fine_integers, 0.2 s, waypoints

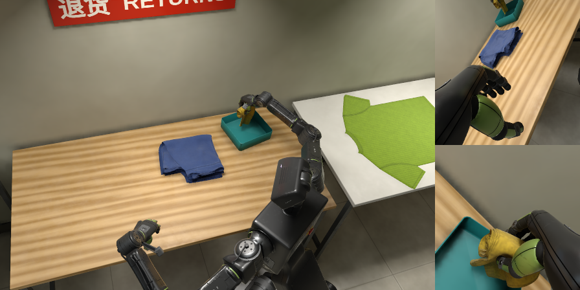R 602 -532 162, 8 -3 -100, 94 -32 9, 21, tips 15 29 124, 21 64 126, 4 65 125, -13 60 122, -27 61 109. L 384 373 262, 3 -8 -100, -34 93 -8, 59, tips 15 -10 125, 21 -84 125, 4 -84 125, -13 -85 121, -28 -87 110. Base. Camera -169 803 1673, 37 -53 -77, -77 -64 8
60219,-53228,16182,24941,17790,736,2087,1477,2897,12444,2127,6449,12567,423,6519,12491,-1255,5955,12179,-2742,6086,10922,38444,37335,26234,-5483,30733,-1300,5940,1484,-971,12465,2128,-8397,12548,402,-8424,12542,-1266,-8494,12135,-2773,-8673,10966,0,0,0

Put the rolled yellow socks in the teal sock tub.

60374,-53324,14058,24936,17781,737,1796,1536,3092,12439,2114,6346,12482,422,6478,12473,-1246,5988,12143,-2705,6148,10922,38468,37317,26226,-5509,30726,-1326,5948,1463,-949,12463,2123,-8344,12548,407,-8365,12545,-1262,-8512,12136,-2769,-8620,10967,4,-3,4
